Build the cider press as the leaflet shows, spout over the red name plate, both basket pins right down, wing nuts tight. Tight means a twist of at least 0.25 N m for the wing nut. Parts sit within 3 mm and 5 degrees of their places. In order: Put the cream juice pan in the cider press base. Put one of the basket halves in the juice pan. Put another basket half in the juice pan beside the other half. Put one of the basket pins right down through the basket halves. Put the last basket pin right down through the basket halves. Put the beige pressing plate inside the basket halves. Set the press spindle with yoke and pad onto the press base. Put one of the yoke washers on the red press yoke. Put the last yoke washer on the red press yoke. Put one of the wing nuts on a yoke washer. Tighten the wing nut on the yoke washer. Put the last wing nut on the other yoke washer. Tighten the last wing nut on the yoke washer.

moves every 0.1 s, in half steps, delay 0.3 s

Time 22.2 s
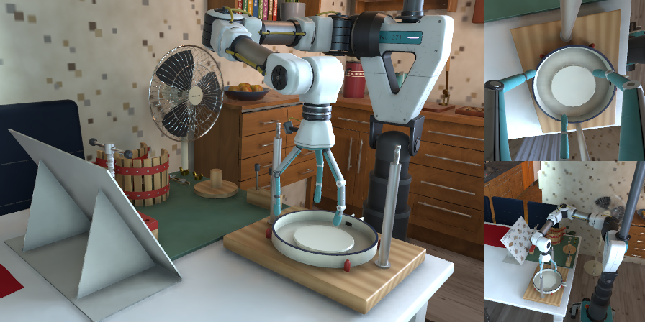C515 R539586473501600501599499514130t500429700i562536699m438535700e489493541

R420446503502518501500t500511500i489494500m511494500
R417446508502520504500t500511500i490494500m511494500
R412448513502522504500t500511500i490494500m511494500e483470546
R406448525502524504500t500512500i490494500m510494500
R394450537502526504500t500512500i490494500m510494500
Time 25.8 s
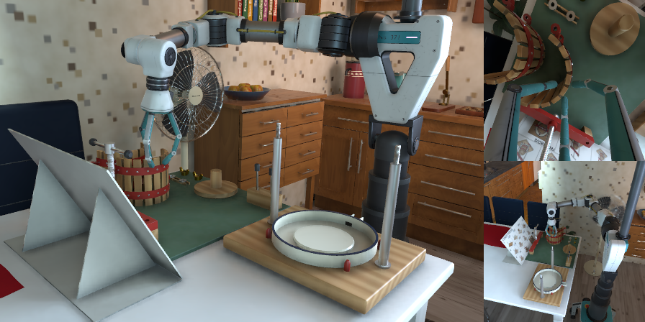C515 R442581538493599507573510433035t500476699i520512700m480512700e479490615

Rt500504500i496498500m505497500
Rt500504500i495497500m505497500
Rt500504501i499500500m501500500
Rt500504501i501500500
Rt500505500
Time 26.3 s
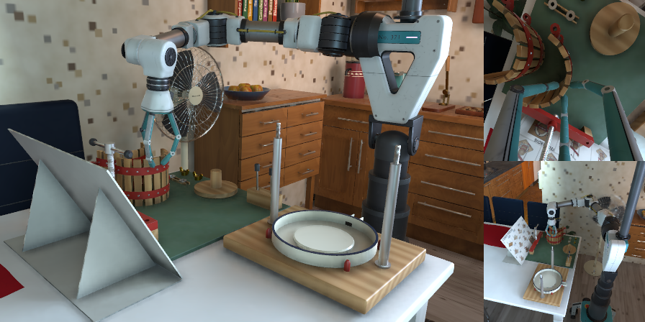C515 R442581538493599507573510433025t500481699i517510700m484509700e479490615

Rt500506500
Rt500506500
Rt500502499i498499499m502498499
Rt500516493i478487491m521487491
Rt500531484i460476478m540476478
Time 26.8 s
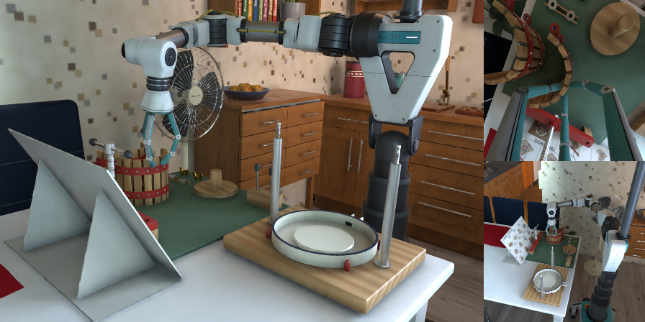C515 R442581539493599507573510433020t500488700i517510700m484510700e479490615

Rt500542477i453471470m548470469
R504494500t500543476i465472476m535471475
R504482500t500541478i460472472m539471472
R503468499t500540479
R503460499
R503462499
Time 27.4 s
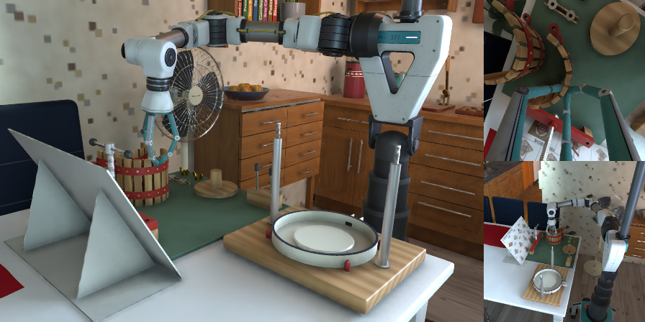C515 R442581539493599507573510433005t500491698i504508696m497508696e479490615

R504472500i461471473
Rm539470472
hold
hold
hold
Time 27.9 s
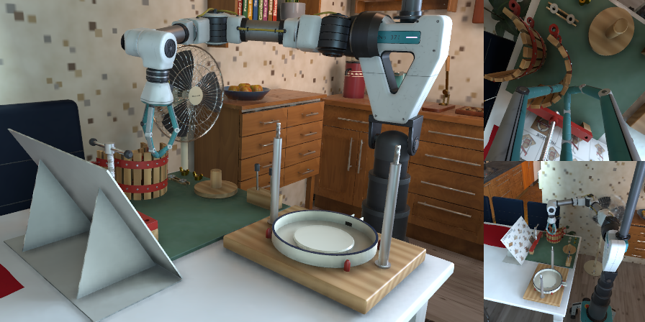C515 R442576538493600507573510433005t500491698i504509696m497509696e479489616

R516478488
R532460472
R558436446
R578426422502502501500
R596434400e488470427
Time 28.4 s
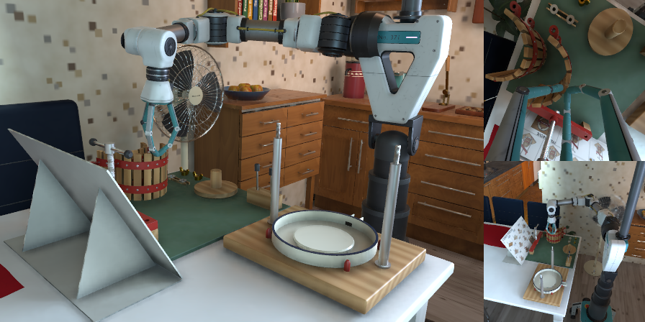C515 R443575538493600507573510433005t500491698i504508696m498509696e479489616

R603450383500502500500e489468406
R606468374e491472389
R606482369e495484378
R605490367499500497500e502488375
R607494368e510488368
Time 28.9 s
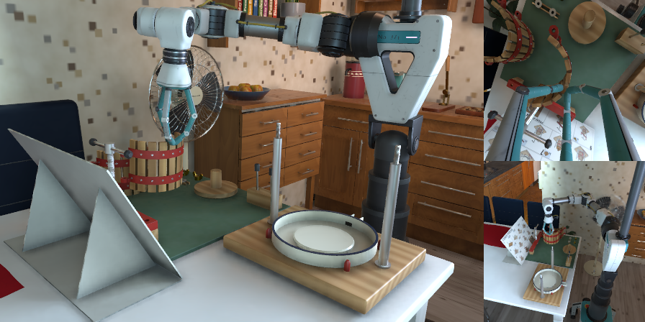C515 R458562521493599507573510432005t500491698i504508696m498509696e477483603

R609492369499502497500
R614492371
R619494374
R621496380
R625496385498500499500
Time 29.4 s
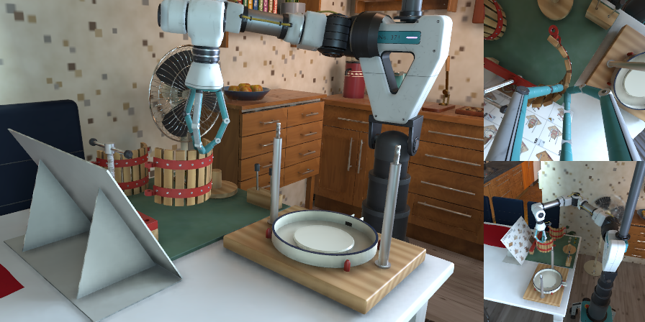C515 R481560492494600507573509432005t500491698i504508696m498509696e478479575

R631494390
R641494405498502499500e560500389
R649496423498502499500e562496402
R658496456
R665496485
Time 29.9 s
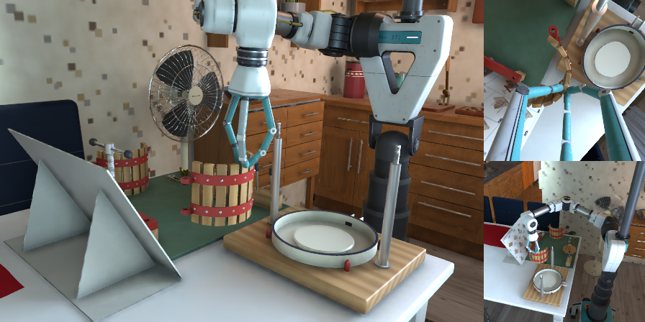C515 R506560466495600507572509431005t500491698i504508696m498509696e488479546

R669496510498500499500
R666498523
R646510525499502497500
R619526521
R577542514
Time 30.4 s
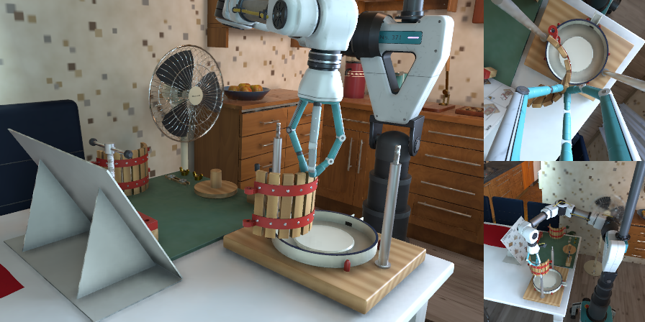C515 R540560456496600507572508431005t500491698i504508696m498509696e500478528

R542548507
R516534504
R505516503
hold
hold
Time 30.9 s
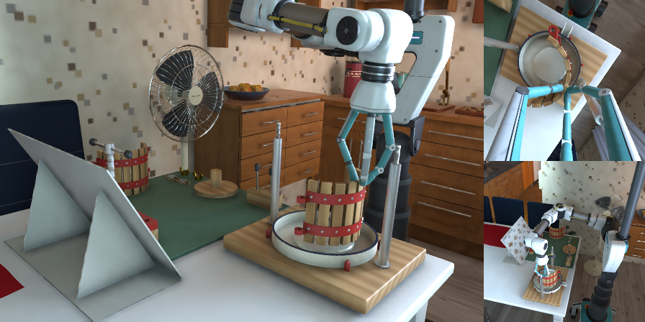C515 R563566459497600506571507430005t500491698i504508696m498509696e507480520

hold
R501504498
R500512500501502498500
R500516500499504497500
R500516500498502496500t500531486i469477481m530477481
Rt500511496i489492495m511492495
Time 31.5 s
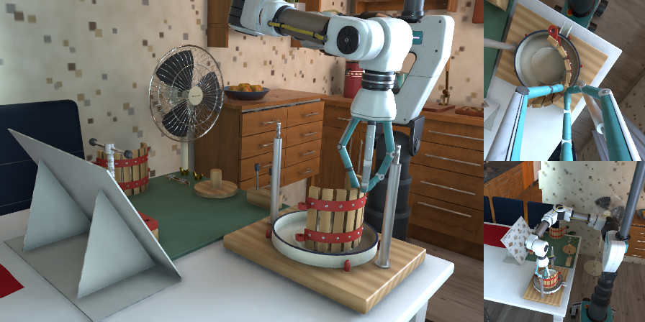C515 R563569460497600506571506430005t500491698i504508696m498509696e507482520

Rt500499500i501500500m499500500
Ri501501500m499501500
Rt500498500i501500500m499500500
Ri499499500
Rt500498500i500499500m499500500
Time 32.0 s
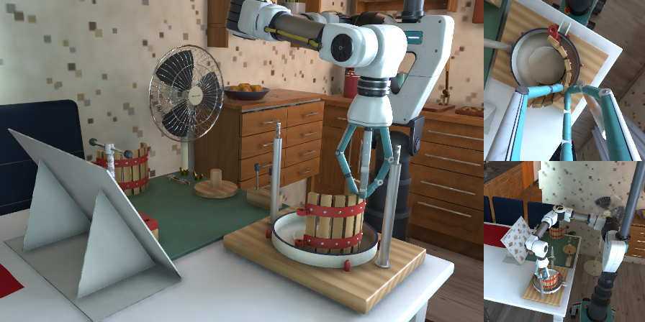C515 R563572459499600505570504429009t500489698i506510696m496510696e505484521

Rt500489500i508502501m489503501
Rt500489501i511502502m486502502
Rt500491501i513502502m487501502
Ri508501502m493500502
Rm497500501
Rm498500501
hold
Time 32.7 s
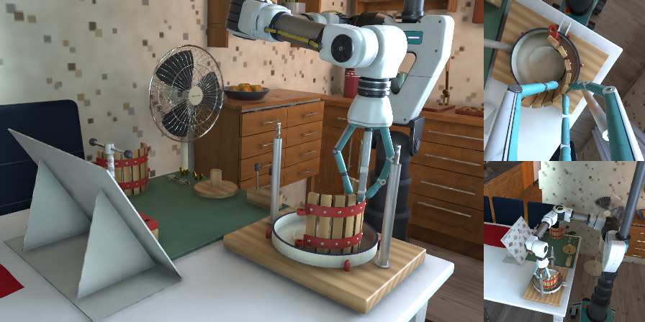C515 R563572459499600505571504429030t500477699i517512698m483512698e505484521

hold
R504474500t500498500i501500500m499501500
R503450499t500497500i502501500m498501500
R486434501t500498500
R461440508
R419460517
R382480525
